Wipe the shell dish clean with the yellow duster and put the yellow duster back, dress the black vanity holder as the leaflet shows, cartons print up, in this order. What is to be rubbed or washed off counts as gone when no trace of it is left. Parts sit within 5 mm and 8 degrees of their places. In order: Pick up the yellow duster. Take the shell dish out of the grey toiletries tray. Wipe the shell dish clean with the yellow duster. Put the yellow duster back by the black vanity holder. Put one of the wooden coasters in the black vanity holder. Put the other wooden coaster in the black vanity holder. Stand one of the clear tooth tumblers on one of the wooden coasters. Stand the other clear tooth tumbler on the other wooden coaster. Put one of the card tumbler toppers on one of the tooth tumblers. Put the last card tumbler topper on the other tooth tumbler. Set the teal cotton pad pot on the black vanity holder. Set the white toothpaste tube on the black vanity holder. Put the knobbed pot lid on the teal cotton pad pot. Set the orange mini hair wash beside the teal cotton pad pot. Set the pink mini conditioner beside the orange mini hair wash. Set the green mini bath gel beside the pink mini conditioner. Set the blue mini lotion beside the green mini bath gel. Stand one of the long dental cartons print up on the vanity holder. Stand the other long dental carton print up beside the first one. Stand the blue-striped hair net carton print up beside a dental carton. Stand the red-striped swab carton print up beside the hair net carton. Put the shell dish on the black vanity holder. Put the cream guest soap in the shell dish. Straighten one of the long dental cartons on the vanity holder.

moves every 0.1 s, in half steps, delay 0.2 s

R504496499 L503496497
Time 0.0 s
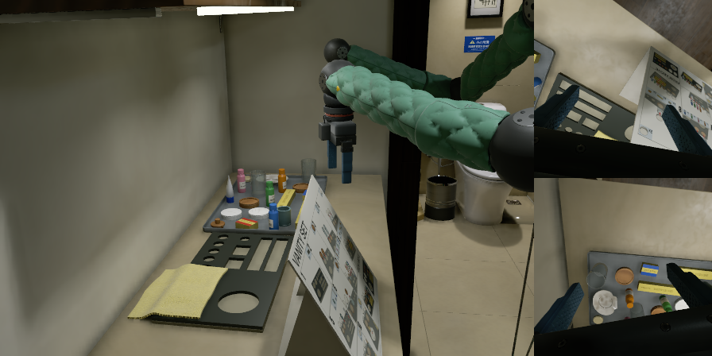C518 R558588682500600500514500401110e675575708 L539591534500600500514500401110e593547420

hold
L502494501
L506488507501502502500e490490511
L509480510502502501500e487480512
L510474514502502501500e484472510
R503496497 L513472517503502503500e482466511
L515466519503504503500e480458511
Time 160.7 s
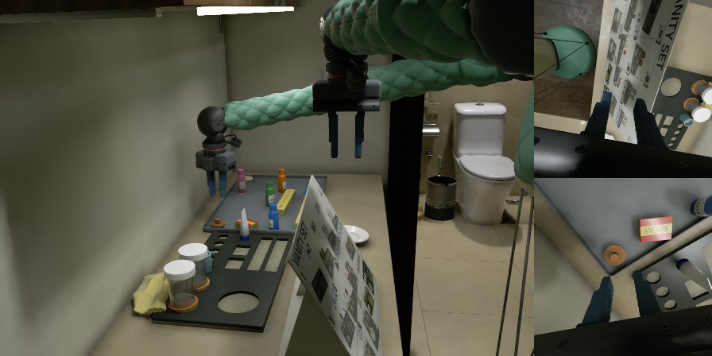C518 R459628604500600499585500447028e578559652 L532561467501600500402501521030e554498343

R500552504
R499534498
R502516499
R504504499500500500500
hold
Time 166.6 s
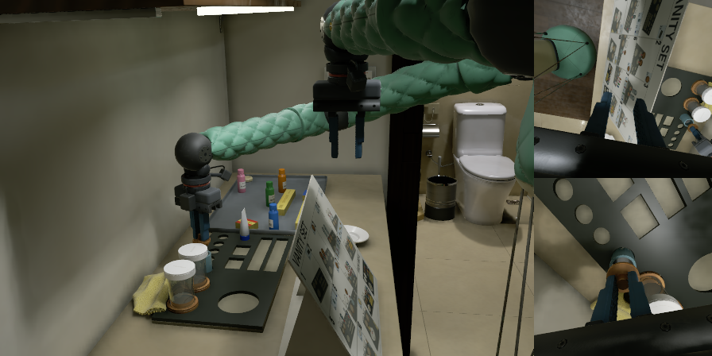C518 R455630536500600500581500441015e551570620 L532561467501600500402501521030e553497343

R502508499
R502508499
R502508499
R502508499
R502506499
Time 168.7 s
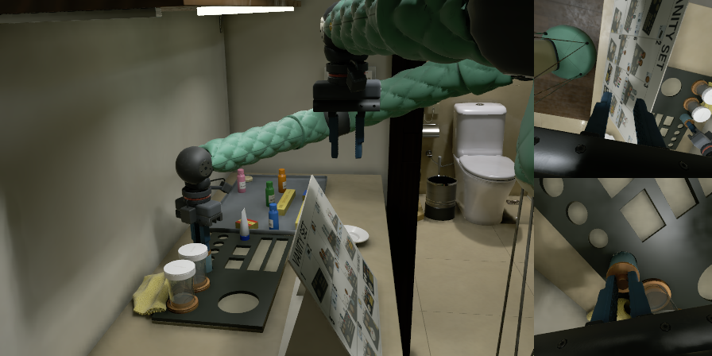C518 R455637536500600500581500441015e551573618 L532561467501600500402501521030e553497343

R502496499500500500513
hold
hold
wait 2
R503488497
R504476499
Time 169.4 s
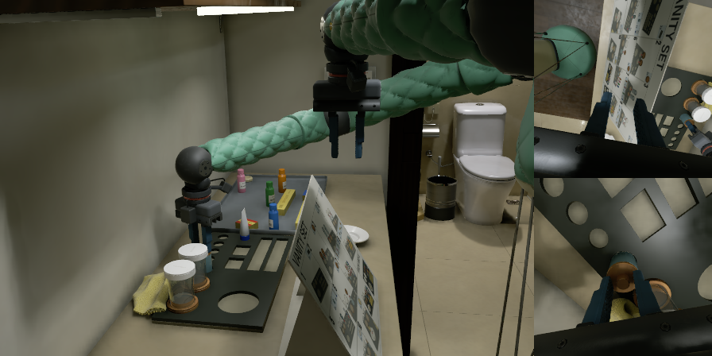C518 R455637536500600500581500441028e551573618 L532561467501600500402501521030e553497343

R504454505
R507432512
R515426535
R526438559500500500503
R534462579
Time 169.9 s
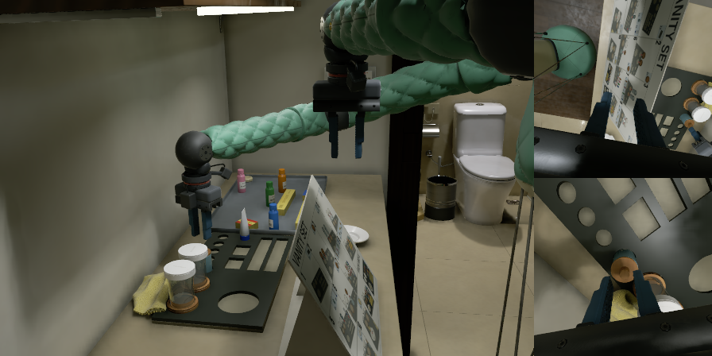C518 R456626538500600500581500441028e551570621 L532561467501600500402501521030e553497343

R538482590500502500500e539484554
R537494593e543486552
R538496595e547488551
R539498592e548488548
R540496594500502500503
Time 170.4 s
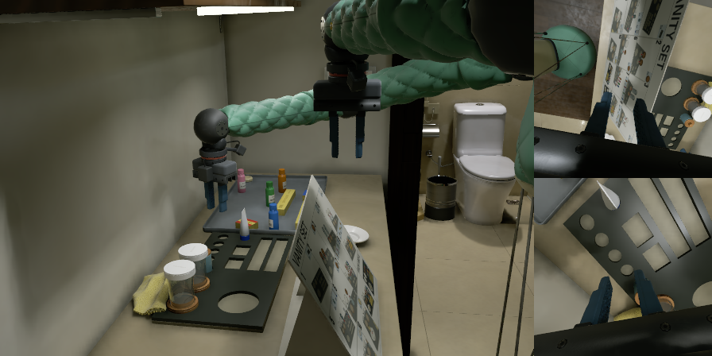C518 R464620561499600500580500440031e563564638 L533561467500600500402501521030e553497343

R539496592
R540498594502502499500
R539496592
R540496596500502500503
R540496594
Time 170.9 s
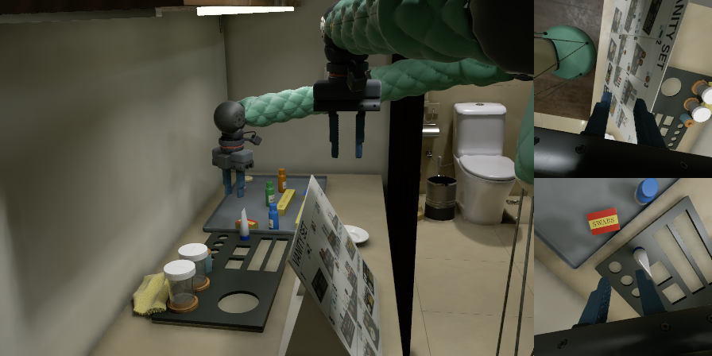C518 R475620588500600500580501439034e581559654 L533561467500600500402501521030e554498343

R540496594e546476532
R540498594499502498500e543472529
R538496597e546480526
R540496594500502500500e545480524
R540496594503502501504
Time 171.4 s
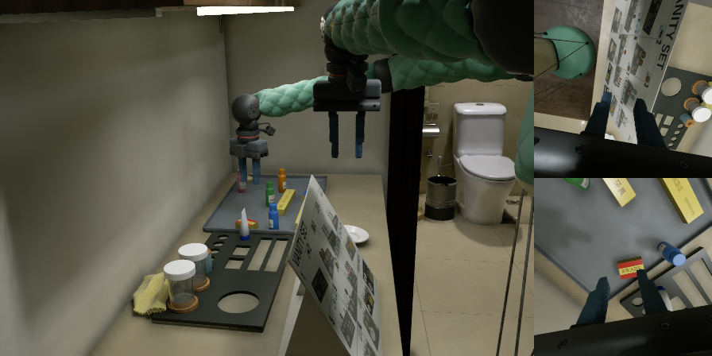C518 R485620615500600500579500438037e598551666 L533561467501600500402501521030e554498343

R540496596
R540496594500502500505
R540496594
R540496596
R539496592500502500500
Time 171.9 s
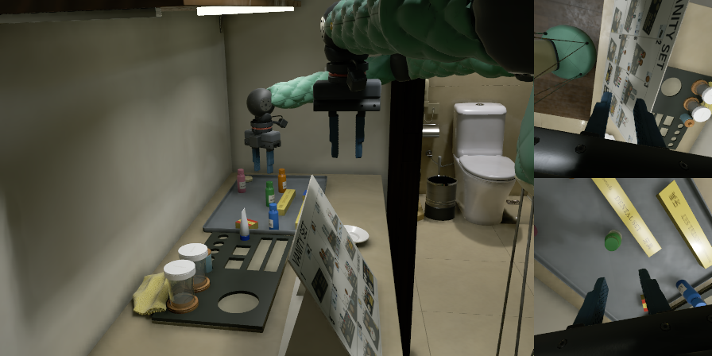C518 R495620641500600500578500437042e614543674 L533561467500600500402501521030e554498343

R537494593
R539496592
R540496594500502500503
R535508581
R530526570
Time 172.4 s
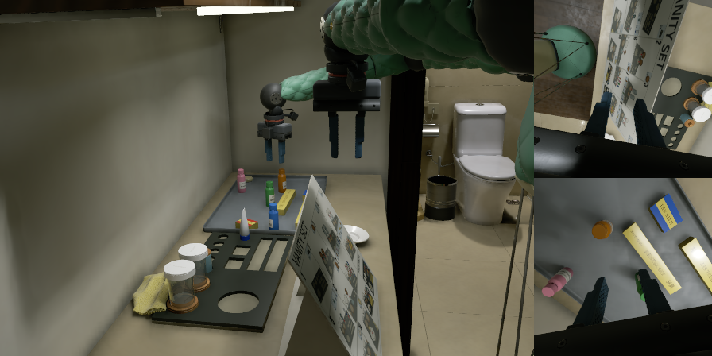C518 R505620668500600500577500436042e628535678 L532561467501600500402501521030e554498343

R519534540
R508532516
R503520501
hold
R503496497
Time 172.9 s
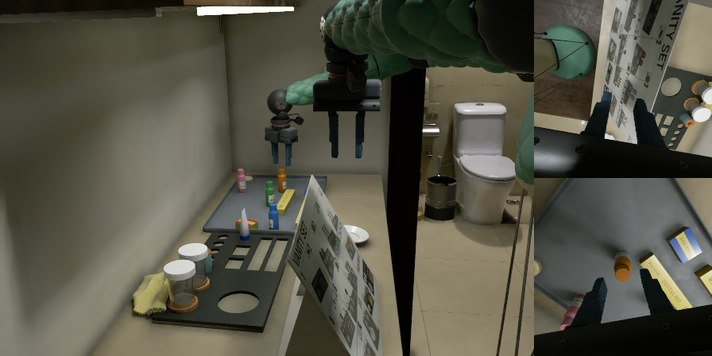C518 R510628681500600499577499436045e631533679 L532561467501600500402501521030e554498342

hold
hold
hold
hold
R501496497
R500496496
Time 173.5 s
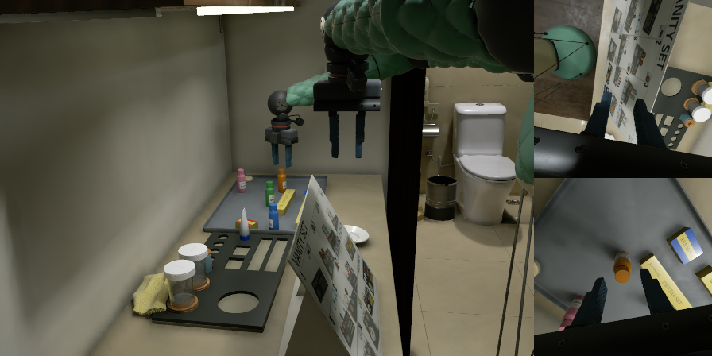C518 R510629681500600500577500436045e631533679 L533561467500600500402501521030e554498342

hold
hold
hold
R502502499
R502512499502500499492
R501522497
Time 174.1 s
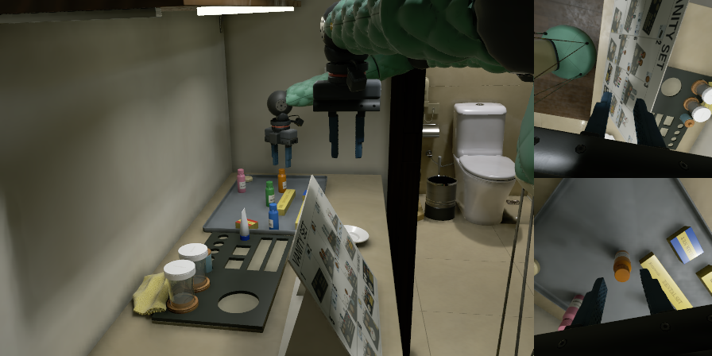C518 R509629681500600500577500436045e631534679 L533561467501600500402501521030e554498342

R501524497
R503520497
R504510499501500502492
hold
R504496499
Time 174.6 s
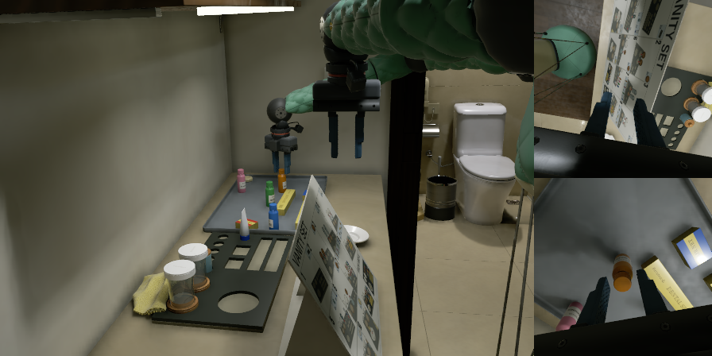C518 R509635681500600500577500436029e630536678 L532561467501600500402501521030e554498342

hold
R501496497500502500492
hold
R501496497500500500492
hold
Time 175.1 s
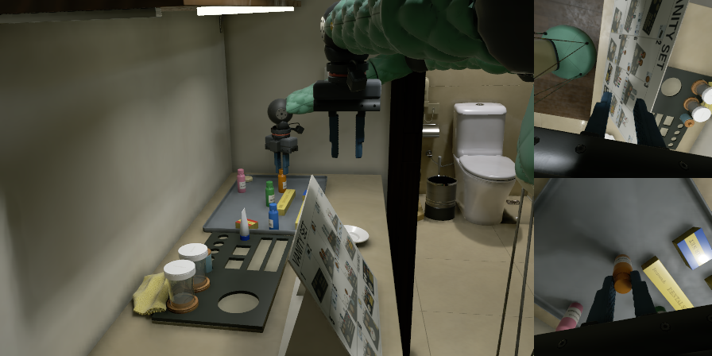C518 R509635681500600500576500435021e630536678 L532561467500600500402501521030e554498342

R502496499500500500492
hold
R504488499
R504474499
R501452497
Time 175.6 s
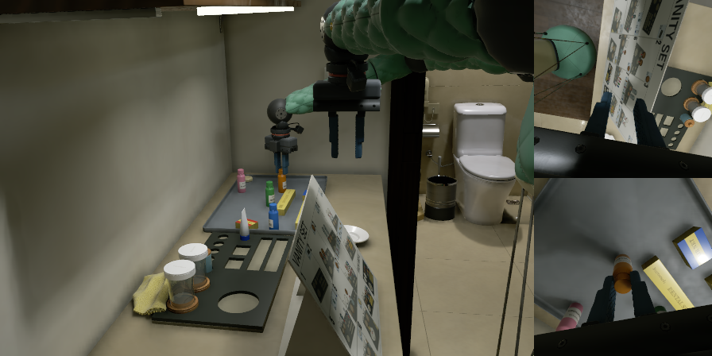C518 R509635681500600500576500435020e630536678 L532561467501600500402501521030e554498342

R499428492
R497414480
R492410467500502500500
R482422447500504500500
R473442429500504500500e461512493
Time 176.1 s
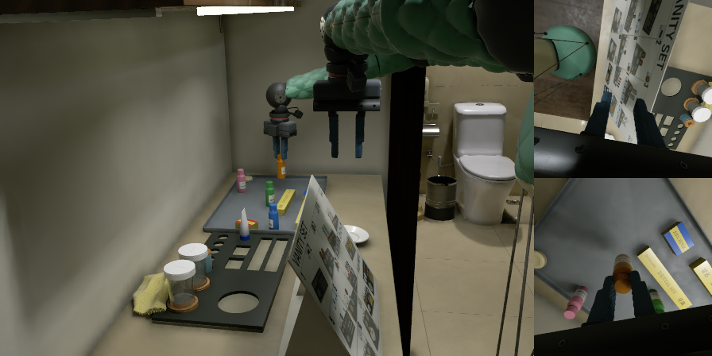C518 R508619678500600500576500435020e632532679 L533561467500600500402501521030e554498342

R465462413500506500500
R460478404500506500500
R462492399499506498500
R461494397500506500500
R463496401501508502500
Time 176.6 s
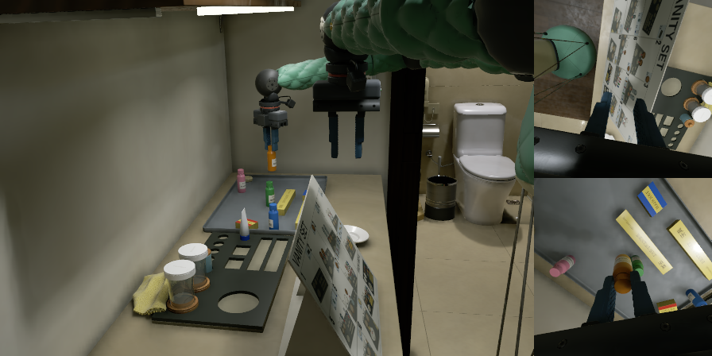C518 R499608656500600501573500431020e625534678 L532561467501600500402501521030e554498343

R463496396498508501500
R462494399498506501500
R461496397500506500500
R462496399500506500500
R462496399500506500500e418536458
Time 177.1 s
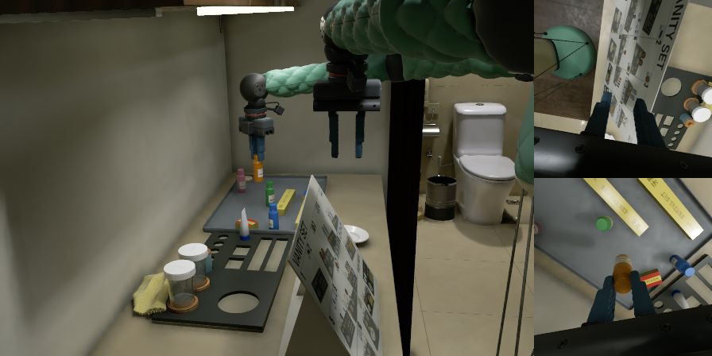C518 R487608626500600500567500426020e606545671 L533561467500600500402501521030e554498343

R463496401500506500500e419532456
R461496397501506502500e418532452
R461498397501508502500e418534447
R462496399500508500500e419534443
R461494397500506500500e417530439
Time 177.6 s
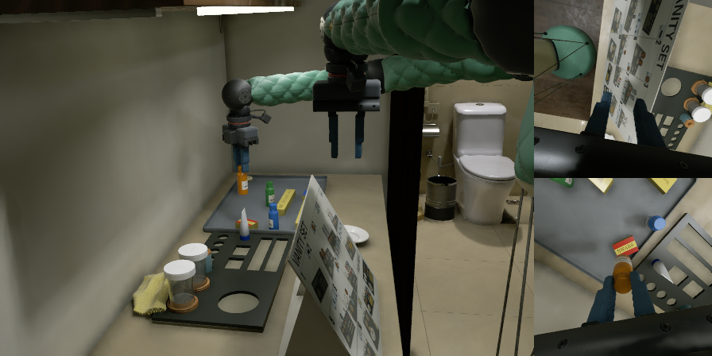C518 R477608601500600501563501423020e591551663 L532562467501600500402501521030e554498343

R462496399500506500500
R462496399498506501500
R462496399499506503500
R463500403501508502500
R467508408500508500500
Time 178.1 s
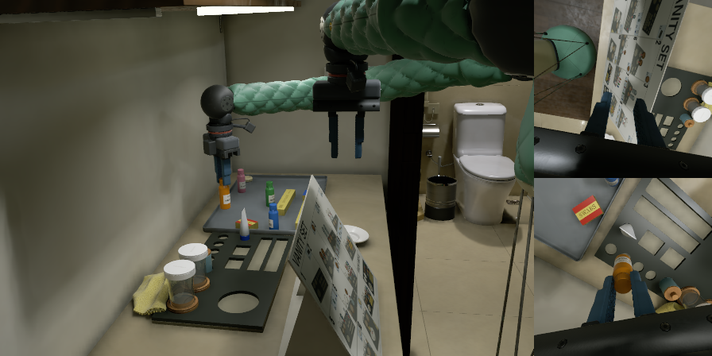C518 R466608573500600500558500419020e572558648 L532561467501600500402501521030e554498343

R472522421e443520434
R477538438501504502500
R484548457
R495554474 L504498499
R500548487
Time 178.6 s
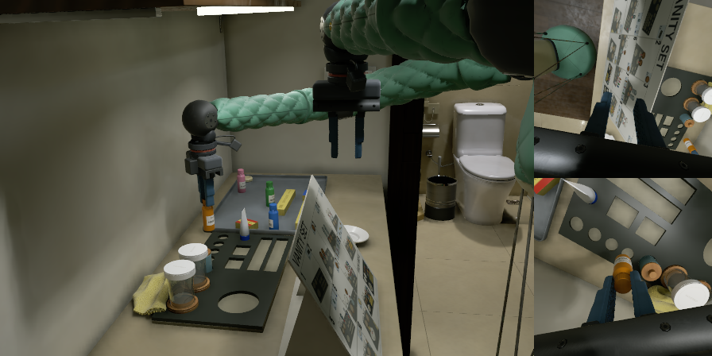C518 R458615552500600500553500415020e558563632 L532561467501600500402501521030e553497343

R501538497
R502524499
hold
R503498497
hold
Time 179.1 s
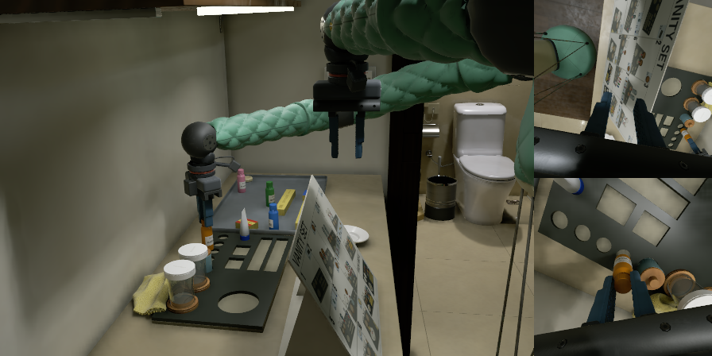C518 R457626550500600500553500415020e557569629 L532561467500600500402501521030e553497343

hold
R501498497
R501502497
R502506499
R502508499499500498500
R503508497
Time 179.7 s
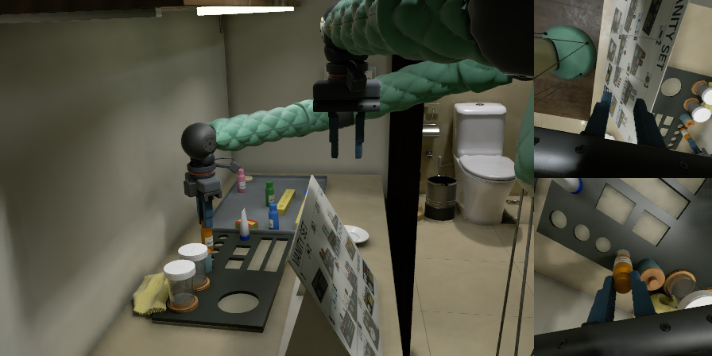C518 R457627550500600500553500415020e557569628 L532562467501600500402501521030e553498343

R503506497
R501506497
R501506497
R502506499
R502506499
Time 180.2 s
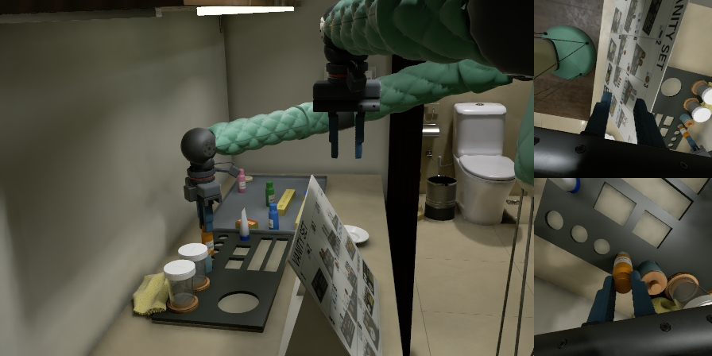C518 R457630550501600500553499415020e557571628 L532562467501600500402501521030e553498343

R501504497
R503502497
R504500499
R502500499
R502500499
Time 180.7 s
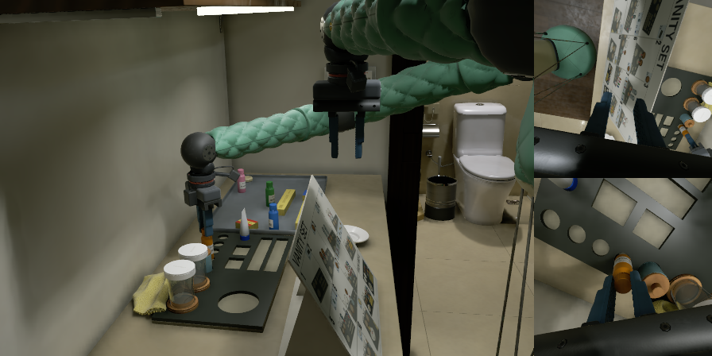C518 R457633550501600500553499415020e558572627 L532562467501600500402501521030e553498343

R504502499
R504504499
R501504497
R501502497
R503502497
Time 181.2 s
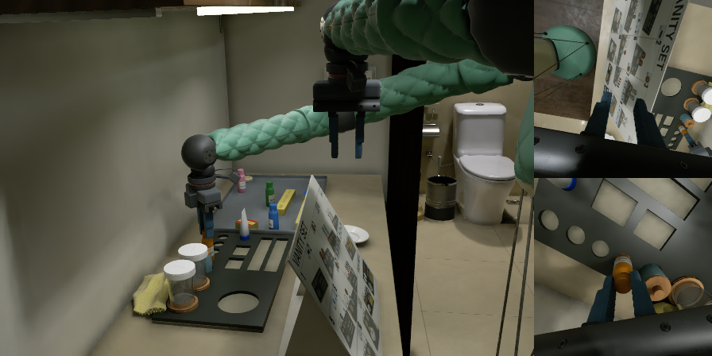C518 R457634550501600500553499415020e558572627 L532561467501600500402501521030e553498343

hold
R502496499
hold
hold
hold
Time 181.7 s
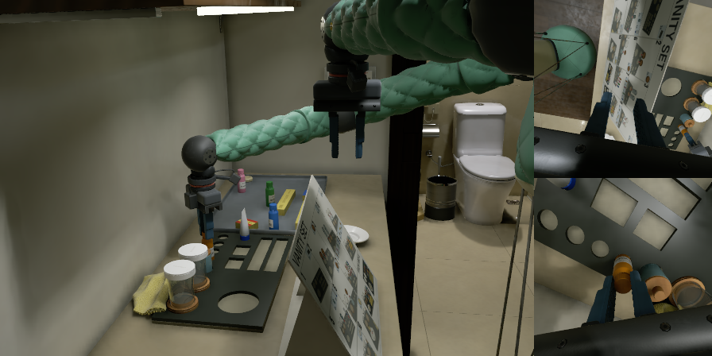C518 R457634550500600500553500415020e558572627 L533561467500600500402501521030e553498343

hold
hold
R503496497500500500513
hold
hold
hold
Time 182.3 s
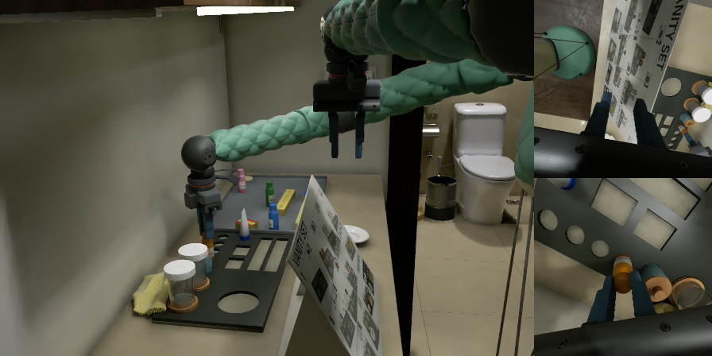C518 R457634550501600500553499415020e558572627 L532561467500600500402501521030e553498343

hold
R504486499
R504472499
R504452511
R505436526
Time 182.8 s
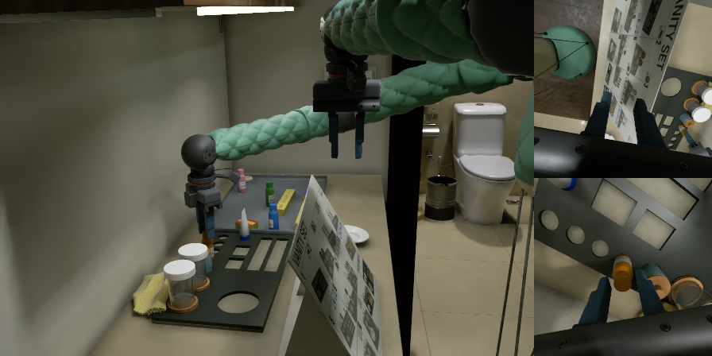C518 R457633550501600500553499415033e558572627 L532562467501600500402501521030e553498343

R508446555
R514470582500500500503
R515490597
R515496601e534484539
R515496597e530482536
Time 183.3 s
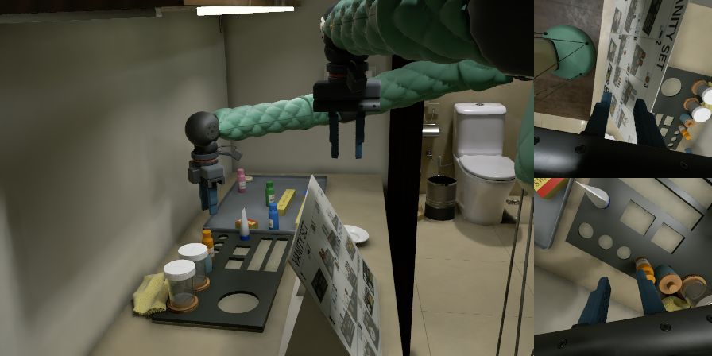C518 R459622564500600500553499415036e562567635 L533561467500600500402501521030e553498343

R516494599
R515496597
R515496597
R516496599501500502503
R516496601
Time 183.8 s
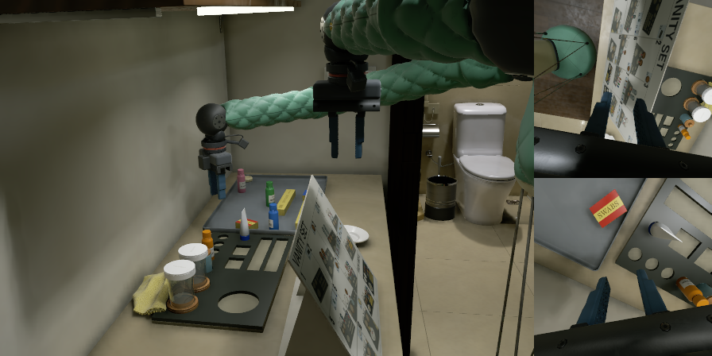C518 R462622592500600499553499416036e574562648 L532561467501600500402501521030e554498343

R515496601e522486519
R516496599500502500503e517482517
R515496597
R514496599
R515496597
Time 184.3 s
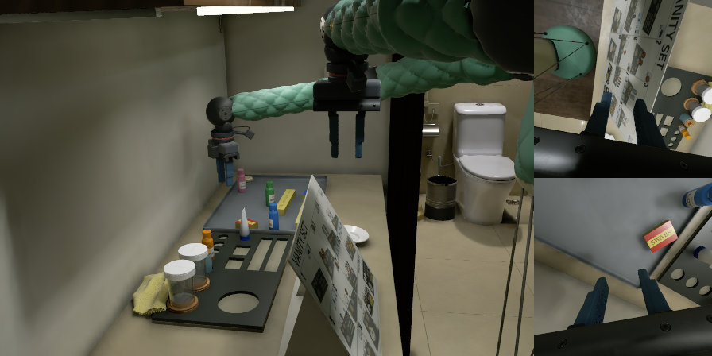C518 R465622621500600499553499415040e586556658 L532561467500600500402501521030e554498343

R516496599
R517496603502500499500
R517496596502500499503
R516494599
R515494597501500502503e498494501
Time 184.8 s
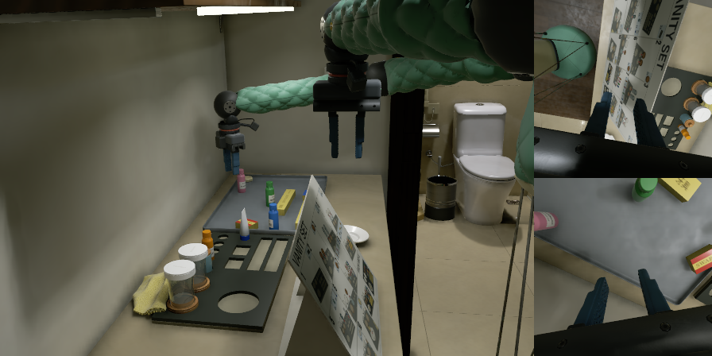C518 R469622649501600499553499415040e594553664 L533561467500600500402501521030e554498343

R514496599e497494499
R515496597 L503498497
R514506589
R514518576
R508524544
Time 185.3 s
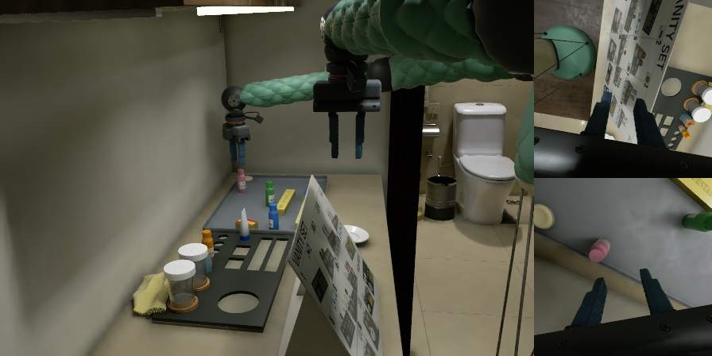C518 R472622677500600499553499415045e598550666 L533562467500600500402501521030e554498342

R504524518
R502516499
hold
hold
hold
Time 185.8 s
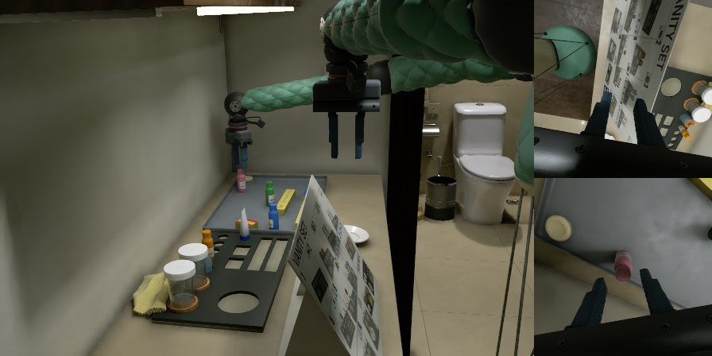C518 R473629685500600500553500415045e598552666 L532562467501600500402501521030e554498342

hold
R504496499
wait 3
R503502497
R503510497500500500492
R501520497
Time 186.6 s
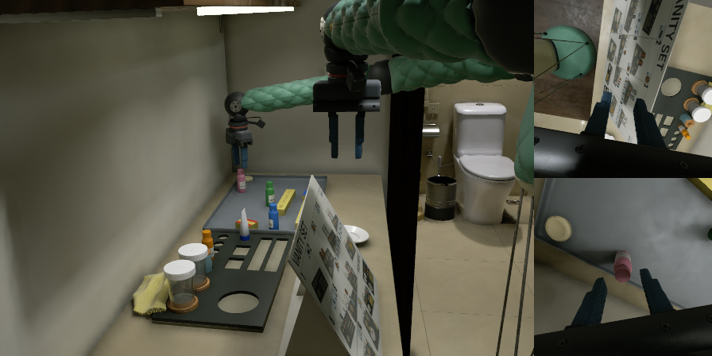C518 R473629685500600500553500415045e598552666 L532562467501600500402501521030e554498342

R502524499
R504518499502500499492
R503510497502500499492
R503502497
hold
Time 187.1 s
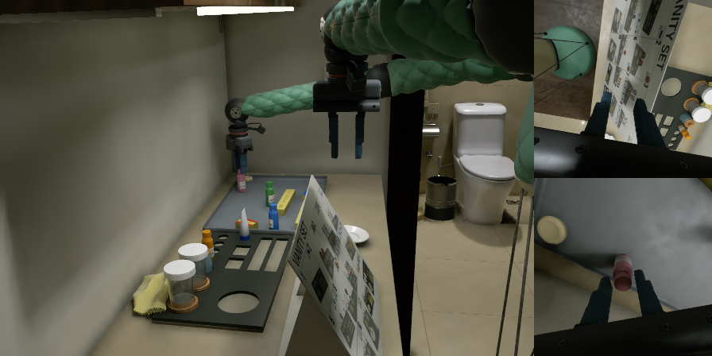C518 R473634685500600500553500415031e597554665 L532562467501600500402501521030e554498342

R502496499501500502492
R501496497
R503496497500500500492
hold
R502494499500500500492
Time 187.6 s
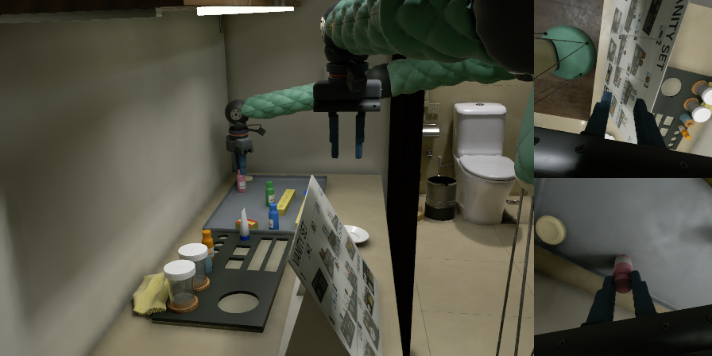C518 R473635685500600501553501415021e597554665 L533561467500600500402501521030e554498342

R502482499
R502468495
R501444487
R500430470e489480498
R496440444500502500500
